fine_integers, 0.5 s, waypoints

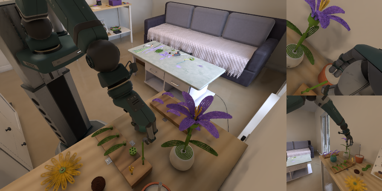R 700 -181 1075, -1 1 -100, 95 -30 -1, 30, tips 15 24 125, 21 69 125, 4 69 125. Base. Camera 823 -403 1443, -35 66 -66, 88 47 -1
69967,-18118,107490,-25228,-18526,56,3022,1502,2379,12463,2111,6889,12520,400,6913,12530,0,0,0

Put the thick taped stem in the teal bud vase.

70374,-18790,106808,-25264,-18564,5,3012,1499,2381,12463,2108,6895,12518,406,6886,12526,21,0,0
